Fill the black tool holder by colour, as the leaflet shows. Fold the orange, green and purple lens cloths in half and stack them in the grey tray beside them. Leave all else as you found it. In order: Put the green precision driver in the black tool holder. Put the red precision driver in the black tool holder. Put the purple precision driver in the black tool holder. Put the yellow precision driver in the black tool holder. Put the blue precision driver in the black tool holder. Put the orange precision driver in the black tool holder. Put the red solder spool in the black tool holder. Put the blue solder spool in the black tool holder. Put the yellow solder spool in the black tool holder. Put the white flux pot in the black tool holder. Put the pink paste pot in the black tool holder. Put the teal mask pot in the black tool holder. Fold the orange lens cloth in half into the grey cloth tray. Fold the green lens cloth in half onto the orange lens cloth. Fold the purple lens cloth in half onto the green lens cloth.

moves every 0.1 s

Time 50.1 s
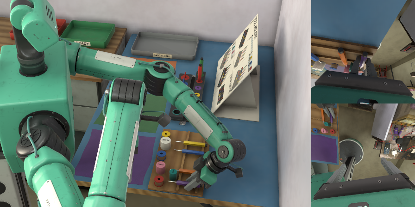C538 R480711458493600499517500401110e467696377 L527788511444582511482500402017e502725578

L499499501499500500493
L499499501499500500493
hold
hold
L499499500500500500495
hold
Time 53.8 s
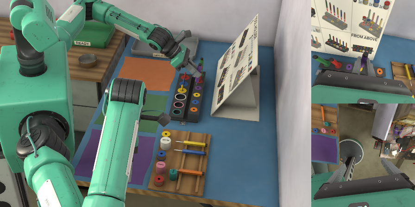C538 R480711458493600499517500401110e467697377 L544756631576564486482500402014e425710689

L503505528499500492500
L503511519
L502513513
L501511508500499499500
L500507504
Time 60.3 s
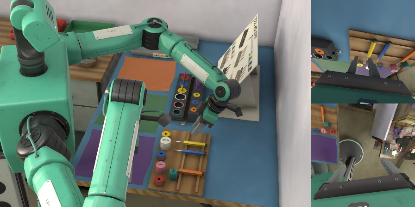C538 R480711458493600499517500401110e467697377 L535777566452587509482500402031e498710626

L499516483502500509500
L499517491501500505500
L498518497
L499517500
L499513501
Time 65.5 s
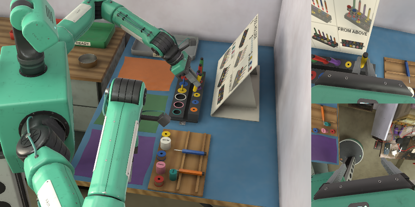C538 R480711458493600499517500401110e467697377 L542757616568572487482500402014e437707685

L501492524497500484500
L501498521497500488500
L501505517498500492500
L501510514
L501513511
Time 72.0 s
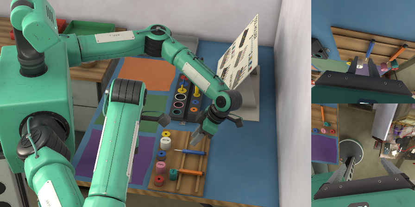C538 R480711458493600499517500401110e467697377 L533778553450586509482500402031e500712619

L499515483502500509500
L499517490501500505500
L499518497
L499517500
L499513501
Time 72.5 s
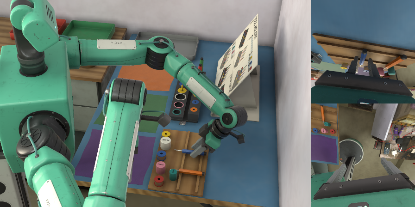C538 R480711458493600499517500401110e467696377 L534787549443582510482500402031e502719609

L499508501
L499503501
hold
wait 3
L498499501
L498499502
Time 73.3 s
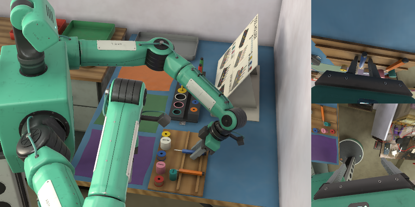C538 R480711458493600499517500401110e467696377 L533788549444582510482500402031e502720609

hold
hold
hold
L499499500500500500493
hold
hold
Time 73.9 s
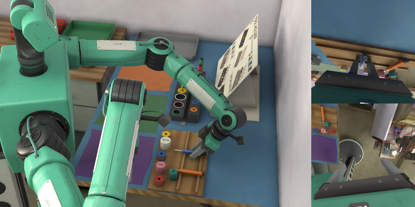C538 R480711458493600499517500401110e467696377 L533788549444582510482500402024e502720609

L499500501500500500493
hold
L499499501500500500493
hold
hold
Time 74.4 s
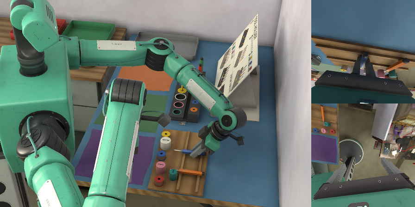C538 R480711458493600499517500401110e467696377 L533788549443582511482500402014e502720609

hold
L499499501500500500495
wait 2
L499494500
L499487500
L499478502499500499500
L498472503499500498500
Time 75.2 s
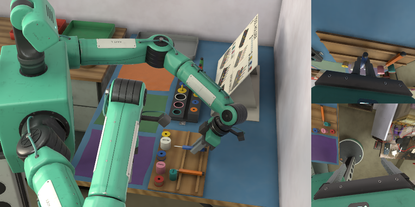C538 R480711458493600499517500401110e467696377 L534782550444582510482500402014e502718610

L499471507499500495500e498479514
L500476513499500492500
L501484519498500488500
L502490523497500485500
L502492525496500483500
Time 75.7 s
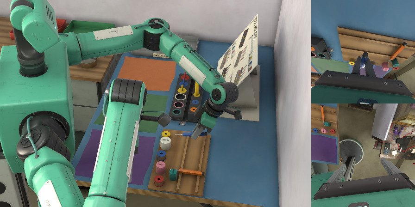C538 R480711458493600499517500401110e467696377 L534773558462592507482500402014e499708624

L503492525496500483500
L503493525497500483500e483486535
L503493525497500483500
L502492525497500482500
L502492525496499482500
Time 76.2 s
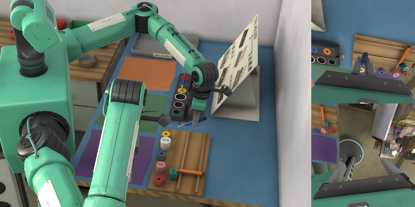C538 R480711458493600499517500401110e467697377 L536769571494600501482500402014e489701644

L502492526496500483500
L503491526497500483500
L503491525497500482500
L502491525497500482500
L502491525497500483500e470501530
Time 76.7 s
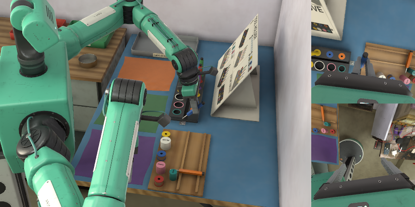C538 R480711458493600499517500401110e467697377 L538765584526596495482500402014e474700662

L502490525496500483500e468501529
L502490525496500482500e467503527
L502490526497500482500
L502489525497500482500
L502489525497500482500
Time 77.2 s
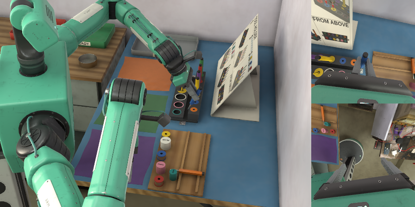C538 R480711458493600499517500401110e466697377 L539760597556583490481500402014e456702676

L502489525496499482500
L502489525496499483500
L501490525497500483500
L501492524498500484500
L501498520498500488500
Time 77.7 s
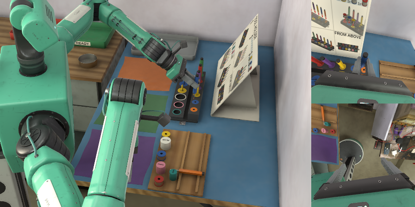C538 R480711458493600499517500401110e466697377 L540756610577562486482500402014e437709685

L501505517498500492500
L501511514
L501513512
L501511508
L500507505
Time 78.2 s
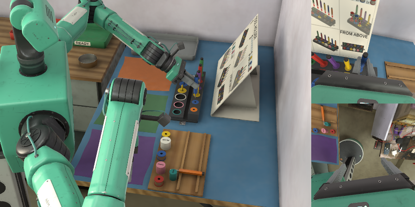C538 R480711458493600499517500401110e467697377 L541761616580558485482500402014e431713687

L499503502
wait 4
L499499499
Le503498499
hold
hold
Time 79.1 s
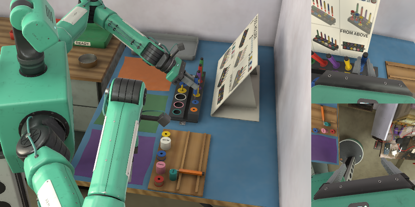C538 R480711458493600499517500401110e467697377 L541762617580558485482500402014e431713687

hold
L500500500
L500501500
L500502500
L500504500
L500506500
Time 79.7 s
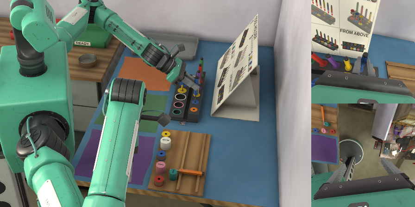C538 R480711458493600499517500401110e467697377 L542763617580558485482500402014e431713687

L499508500
L499509500
L499511500
L499512500
L499511500
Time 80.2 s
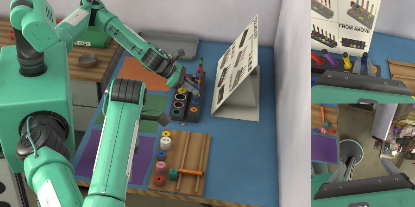C538 R480711458493600499517500401110e467697377 L542769617580558485482500402014e432716687

L499508500
L499505500
L499502500
hold
hold
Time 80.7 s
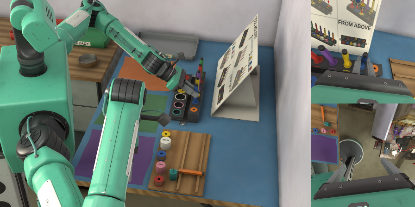C538 R480711458493600499517500401110e467697377 L542772617580558485482500402014e432717687

hold
L499499499500500499517
hold
L499499500500500500500
hold
hold
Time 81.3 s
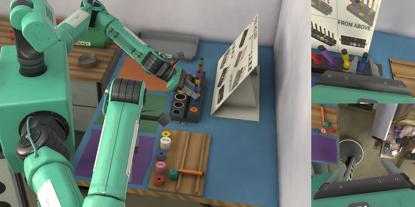C538 R480711458493600499517500401110e467697377 L542772617581557485482500402031e432717687

hold
L496497501
L491493501
L484488502e488490504
L479484501500500501500e485489504
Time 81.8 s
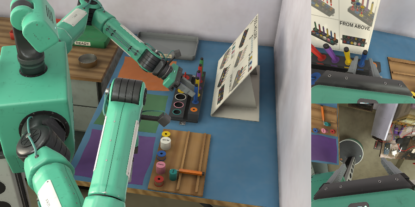C538 R480711458493600499517500401110e467697377 L537768617580558485482500402031e429716688

L480482494501500504500
L483483485502500508500
L489485475502500513500
L494486467503500516500
L496487462504501518500
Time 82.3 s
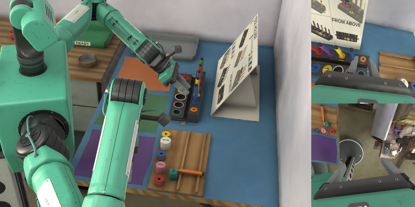C538 R480711458493600499517500401110e466696377 L531760606567573488482500402031e435709686

L496487462504500518500e551478479
L496489462503500518500e551477474
L496492462503500518500e550478470
L496500461503500518500
L497507461503500518500
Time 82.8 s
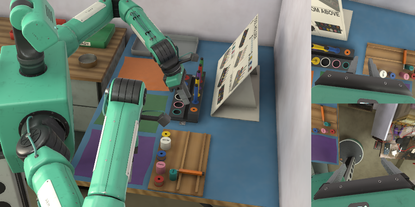C538 R480711458493600499517500401110e467697377 L530758585539592493482500402031e461698672

L498512462503500519500
L499513462503500518500
L498514462503501518500e540499457
L498514462503501518500
L498513462503500518500
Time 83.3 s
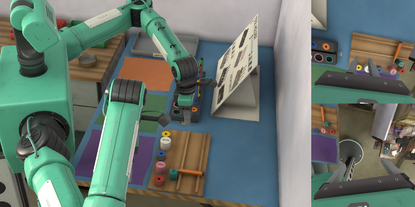C538 R480711458493600499517500401110e467697377 L530765565506600499482500402031e484698650

L498513462503500518500
L499513462503500517500
L499513463503500517500
L498512463504500518500
L498512463504500518500e519515446
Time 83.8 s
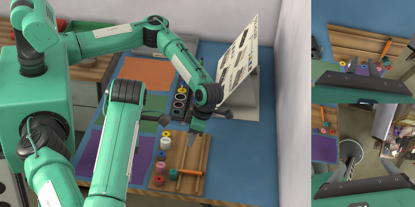C538 R480711458493600499517500401110e467697377 L529772544472596505482500402031e498705625

L498512462503500517500
L499512463503500517500
L499512466502500516500
L499513471502500513500
L499515481502500509500
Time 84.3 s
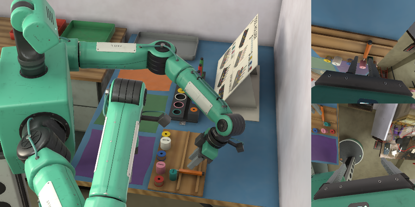C538 R480711458493600499517500401110e467697377 L530779526446584510482500402031e504716597

L498517490501500505500
L499518496500500502500
L499517500e499508491
L499513500
L499507501
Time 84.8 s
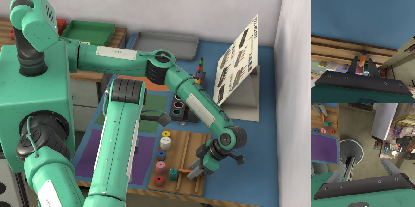C538 R480711458493600499517500401110e467696377 L530788524443582510482500402031e504722589

L499504501
hold
L499499501
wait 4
L499499502
hold
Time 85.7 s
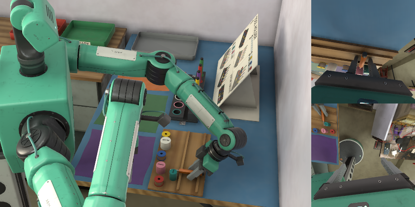C538 R480711458493600499517500401110e467696377 L530789524443582510482500402031e504722590

hold
hold
L498499500500500500493
hold
L499499501500500500493
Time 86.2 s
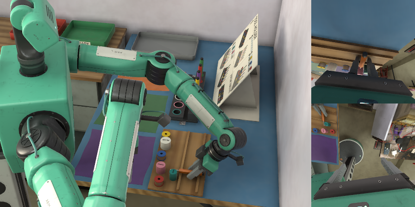C538 R480711458493600499517500401110e467696377 L529789524443582510482500402020e504722590

L499499501500500500493
L499499501500500500493
L499499500500500500493
hold
hold
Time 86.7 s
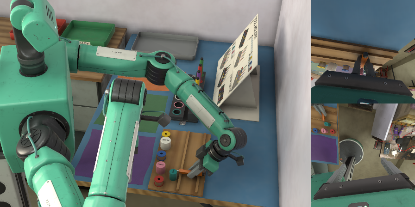C538 R480711458493600499517500401110e467696377 L530789524443582510482500402014e504722589

L498499501500500499495
hold
L499499501500500500500
hold
L499499501
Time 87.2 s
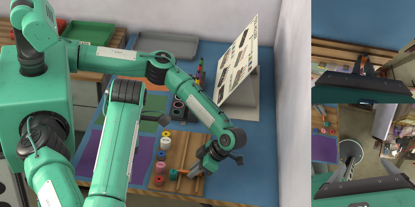C538 R480711458493600499517500401110e467696377 L530789524443582510482500402014e504722590

L499496501
L499491501
L499483501
L499474502500500499500
L499471506499500497500
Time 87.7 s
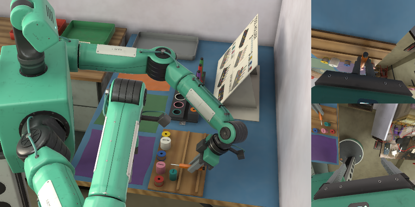C538 R480711458493600499517500401110e467696377 L530780525445583510482500402014e504719591

L499473512498500494500
L501480519498500490500e499477530
L502486525497500486500
L503491528497500484500
L503493530497500483500
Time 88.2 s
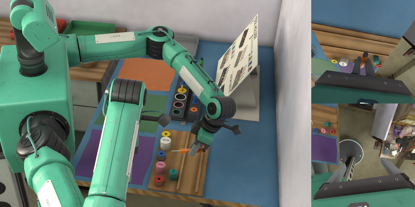C538 R480711458493600499517500401110e467696377 L531773536465593506482500402014e503708609

L503493530497500483500
L503492530496500482500
L503492530497500482500
L503492530497500483500e483487539
L503492530497500483500e481488538
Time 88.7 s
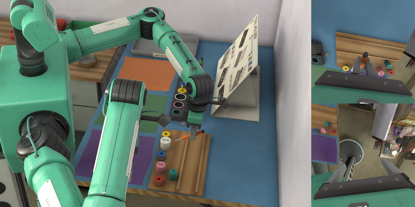C538 R480711458493600499517500401110e466696377 L533769552497600501482500402014e495701632

L504491530497500483500e479490538
L504491530496500483500
L503491530496500482500
L503491531497499482500
L503490531497500483500
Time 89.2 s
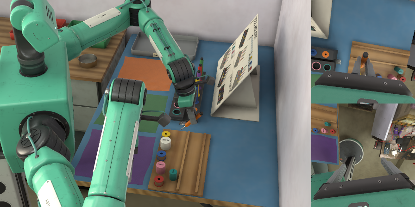C538 R480711458493600499517500401110e467697377 L535765568529596495482500402014e482698652

L503490530497500483500
L503490530497500482500e470502531
L503489530497500482500
L502489530496500482500
L502490531496499483500
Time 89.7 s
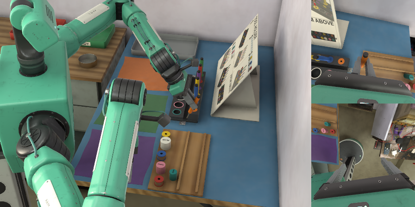C538 R480711458493600499517500401110e466697377 L537759584558581489482500402014e465700670

L502489531497499482500
L503489530497500483500
L503490529497500483500
L502495526498500486500e468512517
L501502522498500490500e474509513
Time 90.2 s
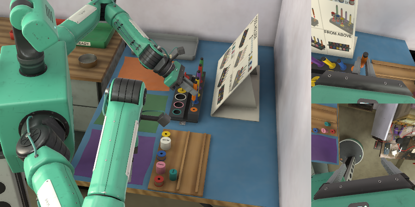C538 R480711458493600499517500401110e466697377 L538756599578560485482500402014e445707682

L501508517499500494500
L501513513
L501513509
L501509506
L500505504
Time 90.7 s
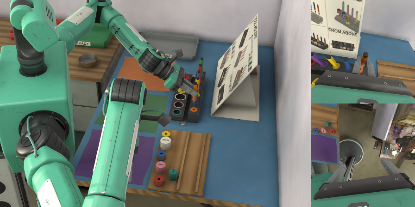C538 R480711458493600499517500401110e467697377 L539761604580558485482500402014e440711684

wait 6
L499499499
hold
hold
hold
L499500500
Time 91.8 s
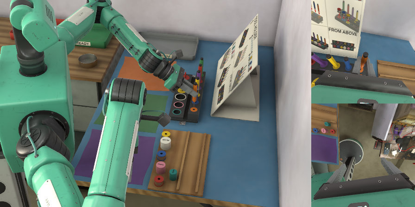C538 R480711458493600499517500401110e467697377 L539762604580558485482500402014e440711684

L499501500
L499503501
L499504501
L499506500
L499508500
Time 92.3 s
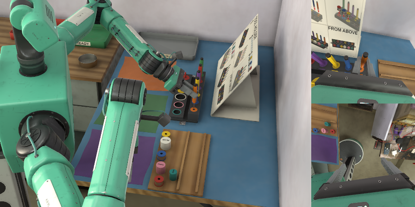C538 R480711458493600499517500401110e467697377 L539764604580558485482500402014e440712684

L499510500
L499511500
L499512500
L499512500
L499509500
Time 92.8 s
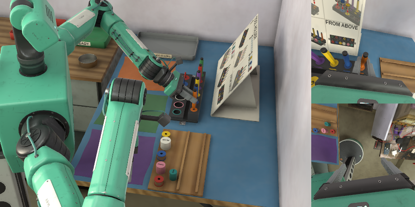C538 R480711458493600499517500401110e467697377 L539770604580558485482500402014e440716684

L499505500
L499502500
hold
hold
hold
